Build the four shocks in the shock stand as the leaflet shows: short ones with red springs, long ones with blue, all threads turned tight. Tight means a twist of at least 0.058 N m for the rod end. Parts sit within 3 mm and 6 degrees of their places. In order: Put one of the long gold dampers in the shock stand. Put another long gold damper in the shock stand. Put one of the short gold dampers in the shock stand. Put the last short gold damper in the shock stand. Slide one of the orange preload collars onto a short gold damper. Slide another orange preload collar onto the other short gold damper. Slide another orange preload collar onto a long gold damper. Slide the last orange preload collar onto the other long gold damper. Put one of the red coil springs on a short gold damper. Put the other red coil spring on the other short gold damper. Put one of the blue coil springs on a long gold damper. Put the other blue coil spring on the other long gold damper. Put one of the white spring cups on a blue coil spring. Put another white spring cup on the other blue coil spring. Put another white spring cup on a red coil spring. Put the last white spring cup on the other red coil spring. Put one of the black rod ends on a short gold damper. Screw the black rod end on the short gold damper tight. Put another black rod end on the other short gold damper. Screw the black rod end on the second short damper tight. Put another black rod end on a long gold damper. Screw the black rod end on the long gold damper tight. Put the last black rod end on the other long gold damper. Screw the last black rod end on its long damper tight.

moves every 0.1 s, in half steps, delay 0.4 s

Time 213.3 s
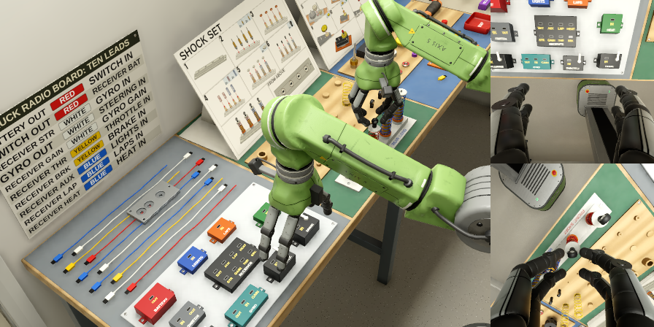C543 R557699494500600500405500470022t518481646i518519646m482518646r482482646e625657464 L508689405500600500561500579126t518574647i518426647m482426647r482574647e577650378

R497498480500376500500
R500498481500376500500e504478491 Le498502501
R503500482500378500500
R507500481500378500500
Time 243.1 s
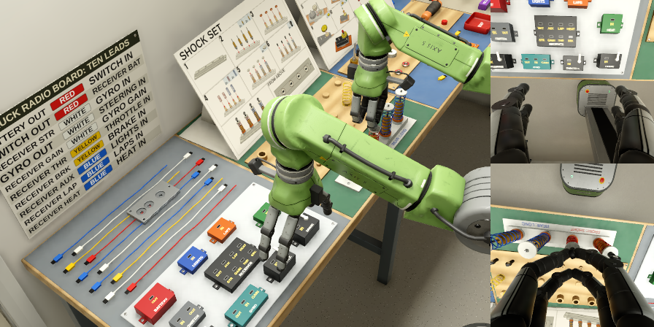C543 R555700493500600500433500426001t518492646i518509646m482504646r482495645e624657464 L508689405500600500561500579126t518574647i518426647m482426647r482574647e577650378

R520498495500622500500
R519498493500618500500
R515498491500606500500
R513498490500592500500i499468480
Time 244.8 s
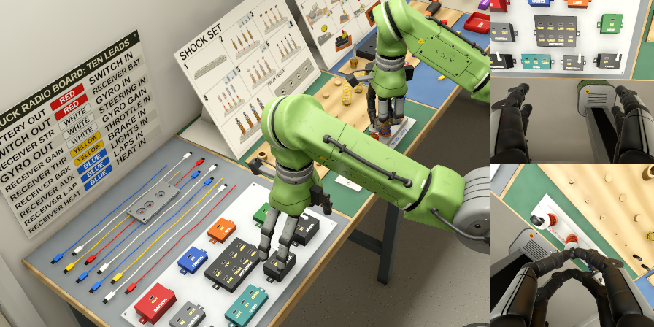C543 R563699491500600500485500599002t516492646i518510646m482504646r482495645e629665462 L508689405500600500561500579126t518574647i518426647m482426647r482574647e577650378

Rt501498500i500501500m500502500r500499500
R502496499t501495500i500504500m500507500r500494500
R502480499t502492499i500508499m500511500r500491500
R503466501i500508499r500491500
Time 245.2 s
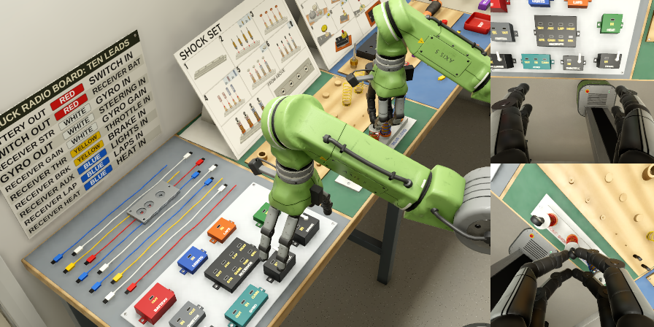C543 R563699491500600500485500599007t515489647i518513647m482506646r482492646e629665462 L508689405500600500561500579126t518574647i518426647m482426647r482574647e577650378

R503470501t502497500i500503500
hold
hold
Ri500499500
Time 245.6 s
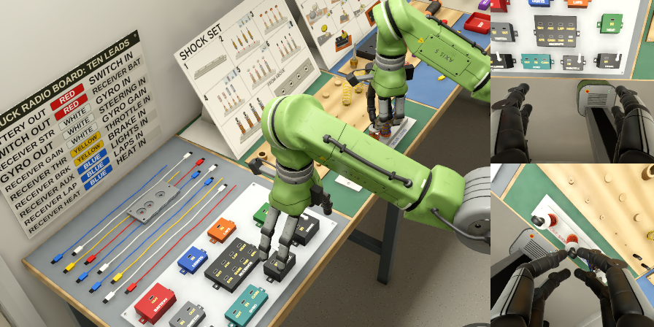C543 R562697491500600500485500599019t517482646i518518646m482514646r482486646e629662462 L508689405500600500561500579126t518574647i518426647m482426647r482574647e577650378

R503496501500498500500r500499501
R503478510500482500500
R505464520500462500500
R505476539500428500500
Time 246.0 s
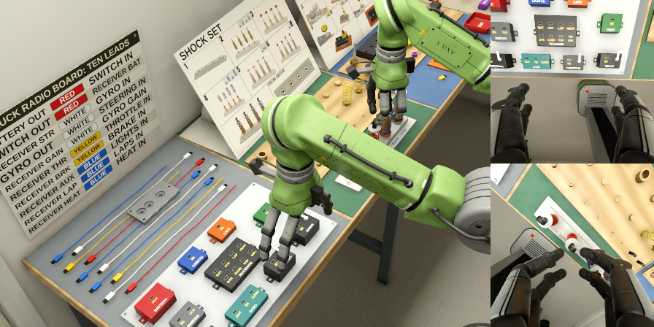C543 R563695491500600500485500599022t518481646i518519647m482518646r482482646e628660462 L509689405500600500561500579126t518574647i518426647m482426647r482574647e577650378

R503500555500400500500
R498514562500384500500
R495514561500380500500
R495516557501380502500
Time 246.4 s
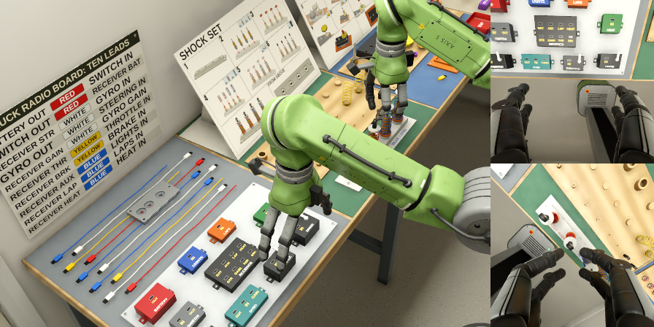C543 R563690494500600500467500595022t519481646i518519647m482518646r482481647e628655464 L508689405500600500561500579126t518574647i518426647m482426647r482574647e577650378

R494514553501380502500
R494514548501380502500
R494512544501380502500
R496516540501380502500
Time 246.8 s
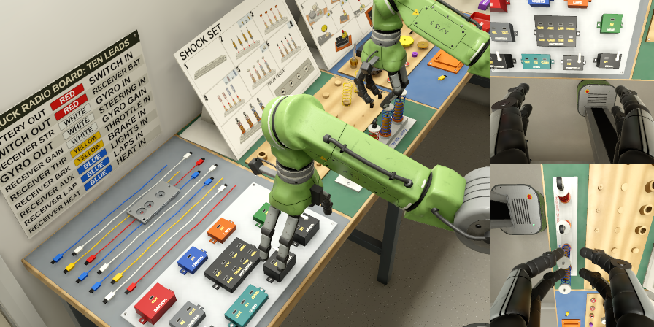C543 R562693506501600500409501541022t519481646i518519647m482518646r482481647e625652469 L508689405500600500561500579126t518574647i518426647m482426647r482574647e577650378

R495516538501380502500
R497514534501380502500
R501514532503380501500
R504514530503380501500
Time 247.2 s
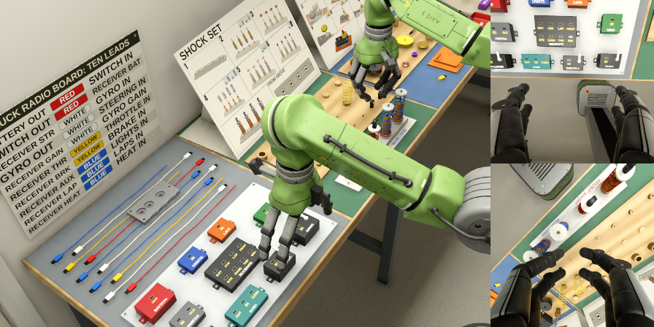C543 R560696516500600499409500458022t519481646i518519647m482518646r482481647e623648474 L509689405500600500561500579126t518574647i518426647m482426647r482574647e577650378

R509514530500380500500
R513514529500380500500
R518518529501382502500
R519528531501382502500
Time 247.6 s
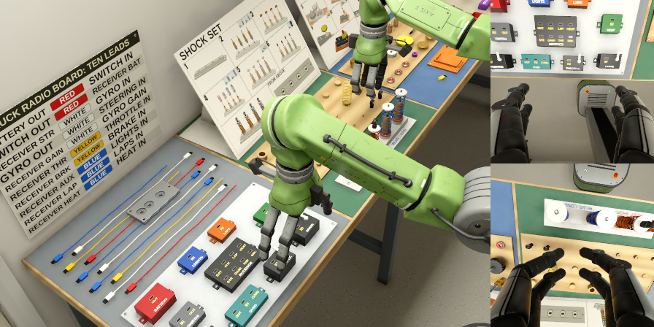C543 R559700523500600500472500404022t519481646i518519647m482518646r482481647e621645478 L508689405500600500561500579126t518574647i518426647m482426647r482574647e577650378

R520540530501390502500
R515552521501422502500
R512558512503458501500
R505538504503484501500
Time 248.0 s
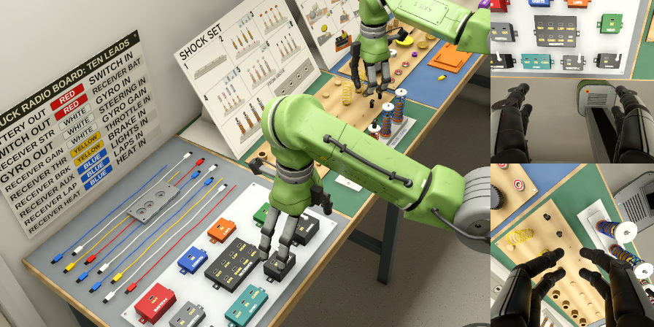C543 R561704530500600500553500415022t519481646i518519647m482518646r482481647e622643481 L508689405500600500561500579126t518574647i518426647m482426647r482574647e577650378

R502514499
hold
R502498496500500500500
hold
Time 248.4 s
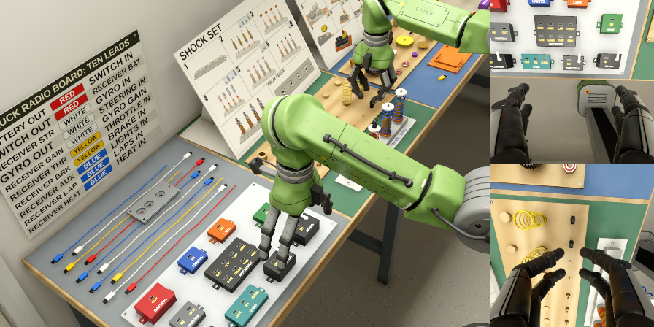C543 R564715534500600500586500450022t519481646i518519647m482518646r482481647e622645483 L509689405500600500561500579126t518574647i518426647m482426647r482574647e577650378

hold
R500512500500510500500e498516504
R498524501500518500500e494516506
R500532500500518500500
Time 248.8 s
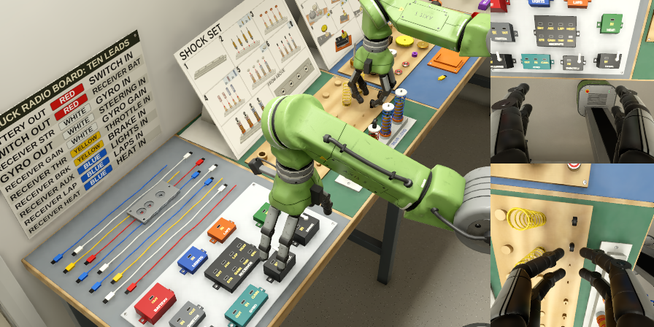C543 R564715534500600500587500450022t519481646i518519647m482518646r482481647e622645483 L509689405500600500561500579126t518574647i518426647m482426647r482574647e577650378

R500526500
R503518498500504500500
hold
R502498499
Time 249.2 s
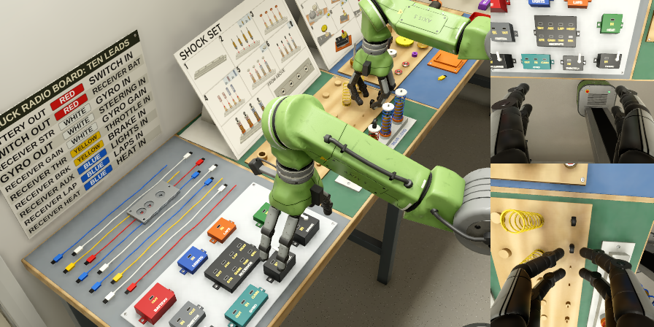C543 R563719534500600500582500443022t519481646i518519647m482518646r482481647e621647483 L509689405500600500561500579126t518574647i518426647m482426647r482574647e577651378

hold
Rt500502500i500497500m500497500r500504500
Rt500505500i500495500m500495500r500506500
Ri500495500r500506500
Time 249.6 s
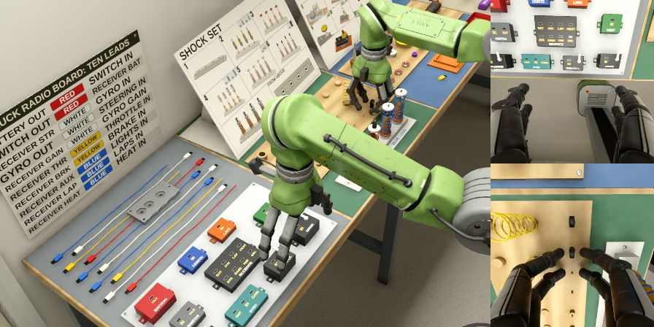C543 R563722534500600500581500441022t519481646i518519647m482518646r482481647e621648484 L509689405500600500561500579126t518574647i518426647m482426647r482574647e577651378

Rt500505500i500495500m500495500r500506500
Rt500505500i500495500m500495500r500506500
Rt500505500i500495500m500495500r500506499
Rt500505500i500495500m500495500r500506499
Rt500505500i500495500m500495500r500505500
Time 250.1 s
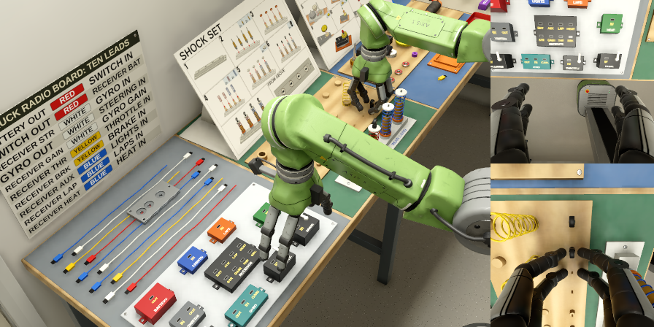C543 R563722534500600500581500441013t519486646i518515647m482514647r482486647e621648484 L508689405500600500561500579126t518574647i518426647m482426647r482574647e577651378

Rt500499500i500499500m500495500
Rt500508496i500487494m500489495r500511495
Rt500516491i500475486m500478487r500522487
Rt500523487i500468480m500470480r500530479
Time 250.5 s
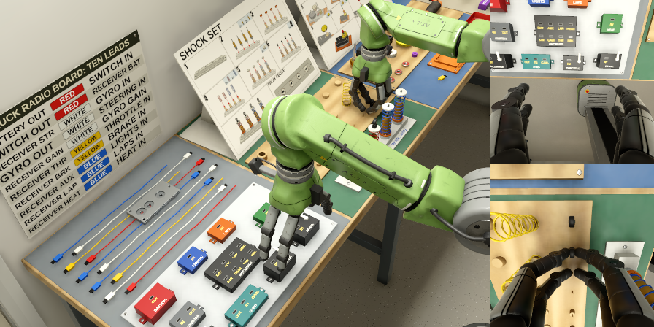C543 R563722534500600500581500441004t519490647i518511647m482508647r482493646e621648484 L509689405500600500561500579126t518574647i518426647m482426647r482574647e577651378

Rm500472481
R502492499m500472481r500529481
R502482499
R503472498
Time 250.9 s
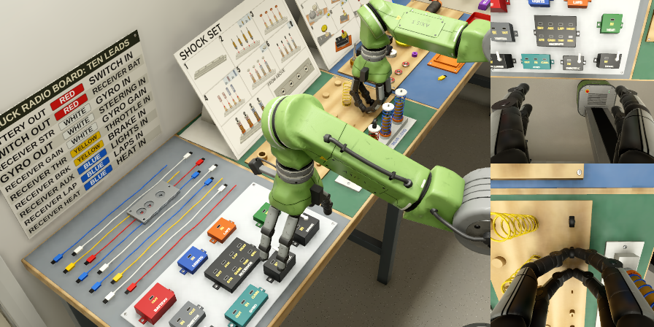C543 R563722534500600500581500441001t519491646i518509646m482506646r482495646e621648484 L508689405500600500561500579126t518574647i518426647m482426647r482574647e577651378

R502464496
R503444493500494500500
R504424488500482500500
R510418470500454500500
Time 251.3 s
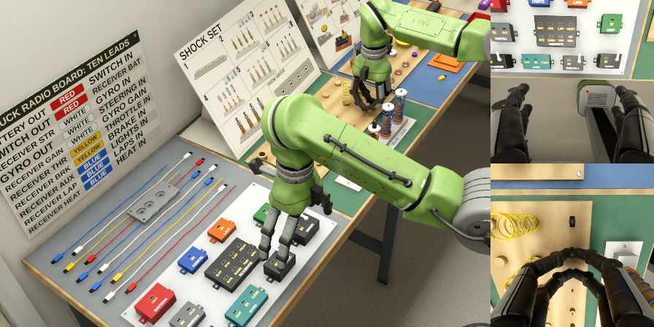C543 R563720534500600500581500441001t519492646i518509646m482505645r482496646e621647483 L508689405500600500561500579126t518574647i518426647m482426647r482574647e577651378

R515422451499424498500
R519444439499404498500
R521464438499394498500
R522478440499392498500
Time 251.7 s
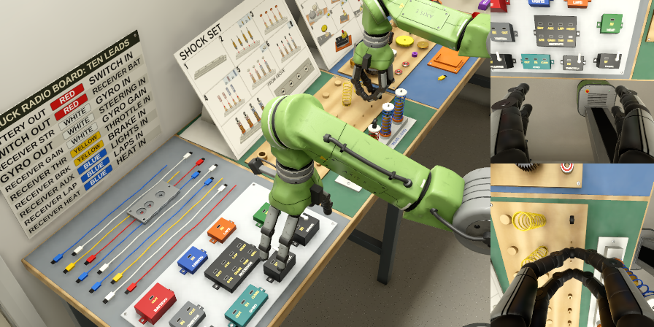C543 R564707533499600501586501448001t519492646i518509646m482505645r482496646e623645481 L508689405500600500561500579126t518574647i518426647m482426647r482574647e577651378

R520480444499390498500
R519482446499390498500
R518482449499390498500
R517482450499392498500
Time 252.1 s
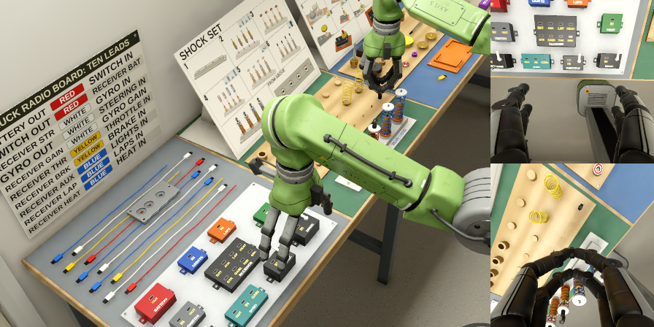C543 R567697521499600501599501513001t519492646i518509646m482505645r482496646e629643472 L509689405500600500561500579126t518574647i518426647m482426647r482574647e577651378

R514482454499394498500
R511484460499410498500
R508488471499432498500
R505494485499462498500
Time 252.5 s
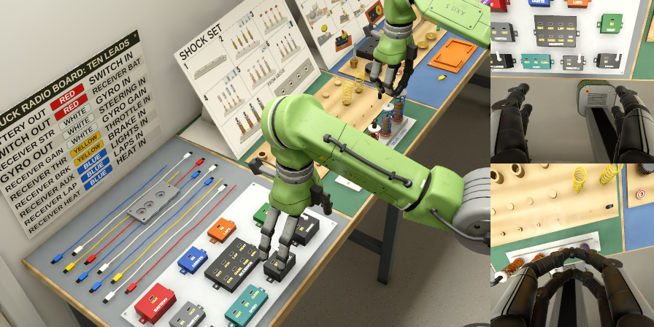C543 R571693510499600501562500579001t519492646i518509646m482505645r482496646e635640466 L508689405500600500561500579126t518574647i518426647m482426647r482574647e577651378

R501498495
hold
hold
R503508501
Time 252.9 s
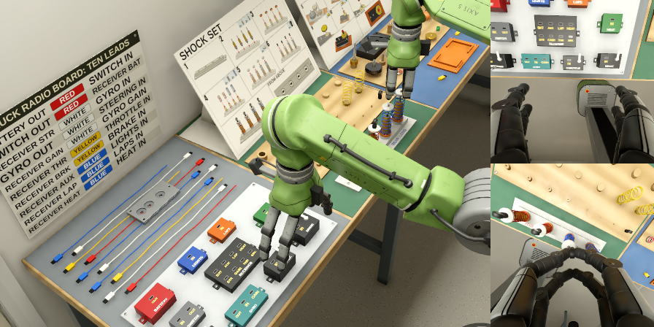C543 R573690503500600500509500600001t519492646i518509646m482505645r482496646e638637462 L509689405500600500561500579126t518574647i518426647m482426647r482574647e577651378

R503516501
R503516501
R502510499
R502506499
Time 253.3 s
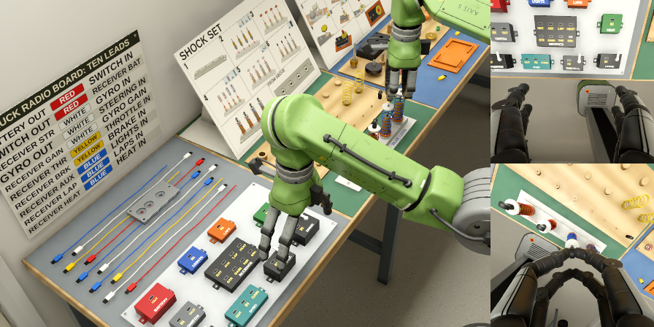C543 R572690503500600500507500600001t519492646i518509646m482505645r482496646e638637462 L508689405500600500561500579126t518574647i518426647m482426647r482574647e577651378

hold
R502502499
hold
R503500498
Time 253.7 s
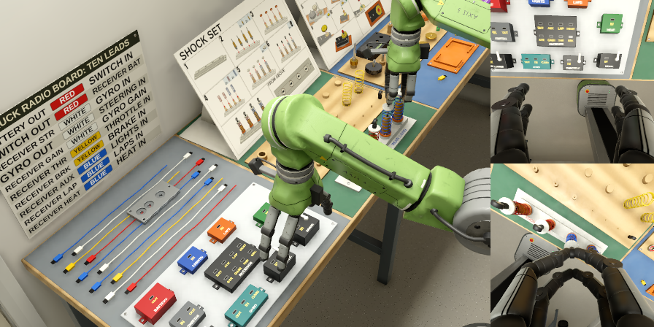C543 R572693503500600500507500600001t519492646i518509646m482505645r482496646e638639463 L509689405500600500561500579126t518574647i518426647m482426647r482574647e577651378

R504502500
hold
hold
R502502499500498500500
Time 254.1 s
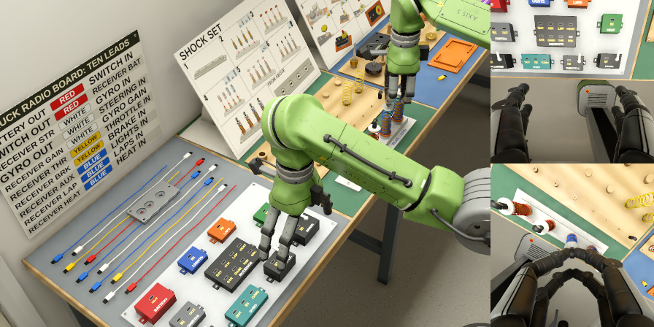C543 R572694503500600500507500600001t519492646i518509646m482505645r482496646e638639462 L508689405500600500561500579126t518574647i518426647m482426647r482574647e577651378

hold
hold
R501502495500536500500
R500502488500572500500
R496502486500600500500
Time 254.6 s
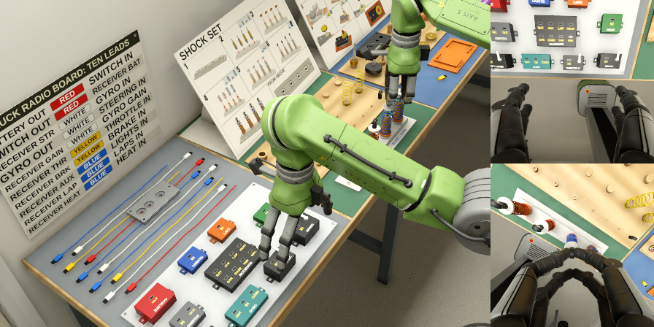C543 R572694503500600500506500600001t519492646i518509646m482505645r482496646e638639462 L509689405500600500561500579126t518574647i518426647m482426647r482574647e577651378

R493500485498614501500
R489500486498622501500
R488502488500622500500
R486500492499622498500
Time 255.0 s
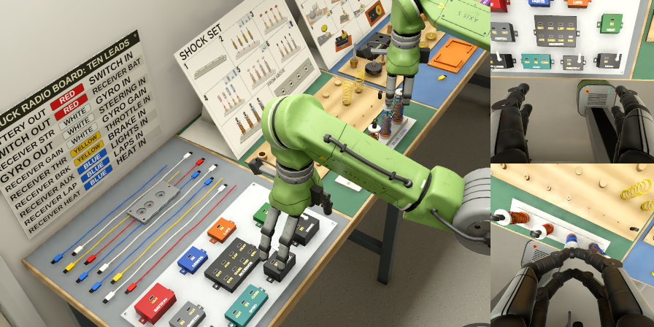C543 R572694502500600500537500593001t519492646i518509646m482505645r482496646e638641462 L509689405500600500561500579126t518574647i518426647m482426647r482574647e577651378

R484500496497622499500
R484500500498622501500
R486500504500622500500
R486500508500622500500
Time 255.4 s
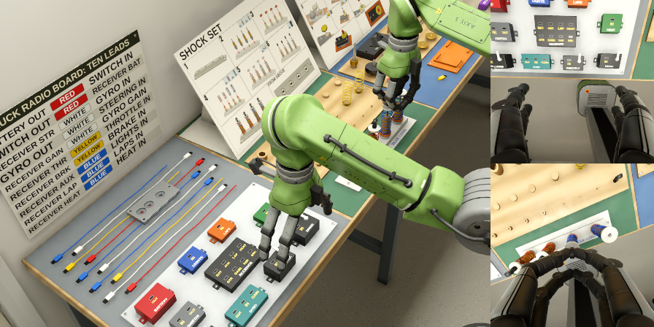C543 R569694499500600501594500534001t518492646i518509646m482505645r482496646e636645462 L508689405500600500561500579126t518574647i518426647m482426647r482574647e577651378

R488500512500622500500
R492500514500622500500
R495500515500620500500
R499500517500622500500
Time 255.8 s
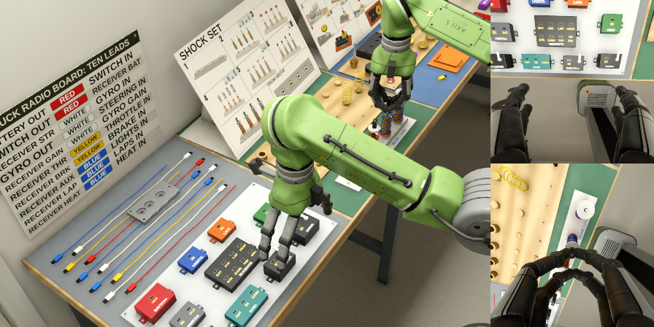C543 R566694500500600500587500450001t518492646i518509646m482505645r482496646e632649464 L508689405500600500561500579126t518574647i518426647m482426647r482574647e577651378

R501500518501622502500
R506500517501622502500
R510500517500622500500
R516500514500620500500
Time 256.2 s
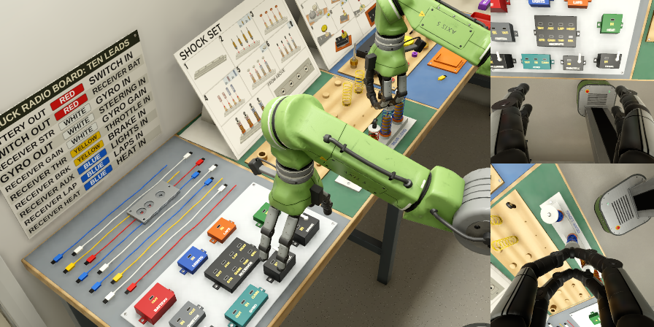C543 R564694503500600500519500402001t518492646i518509646m482505645r482496646e628652466 L508689405500600500561500579126t518574647i518426647m482426647r482574647e577651378

R516500511500620500500e503510505
R519500507500622500500e508502502
R519500505500622500500
R521500499500622500500
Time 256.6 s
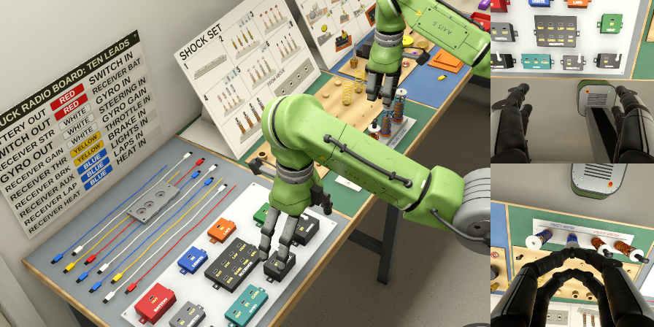C543 R565694506500600500437500422001t518492646i518509646m482505645r482496646e628655468 L509689405500600500561500579126t518574647i518426647m482426647r482574647e577651378

R521500496500620500500
R519500493500622500500
R517500490500622500500
R515500486500622500500
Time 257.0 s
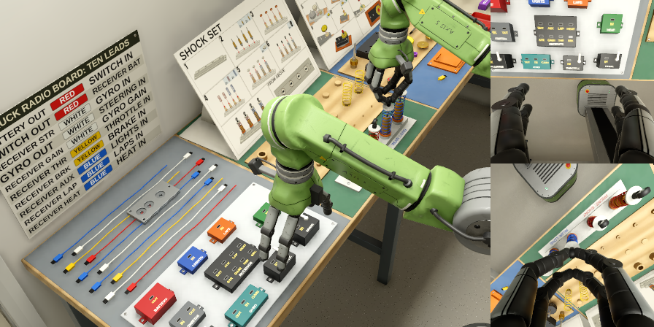C543 R568694508500600500400500497001t518492646i518509646m482505645r482496646e630657468 L508689405500600500561500579126t518574647i518426647m482426647r482574647e577651378

R512500486500618500500
R507500484500606500500
R505500485500586500500
R504500491500552500500
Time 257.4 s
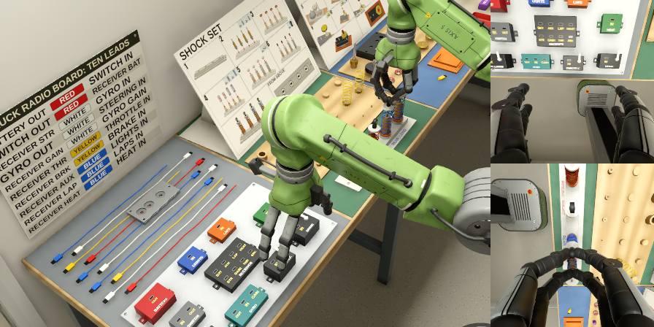C543 R571694506500600500433500574001t518492646i518509646m482505645r482496646e632660467 L508689405500600500561500579126t518574647i518426647m482426647r482574647e577651378

Re501486497
hold
R502500499500500500500
Re498490501
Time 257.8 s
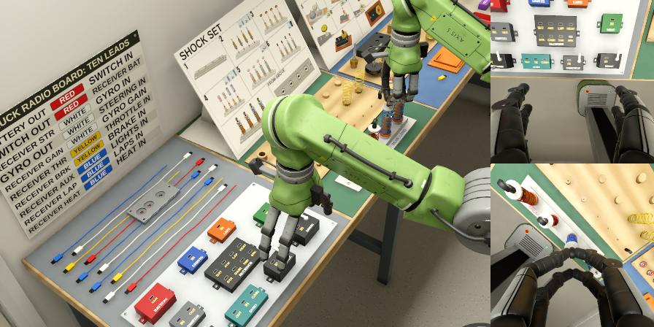C543 R572694503500600500496500600001t518492646i518509646m482505645r482496646e634660465 L509689405500600500561500579126t518574647i518426647m482426647r482574647e577651378

hold
hold
Rt500516492i500476487m500478487r500522487
Rt500506498i500491497m500492497r500508497
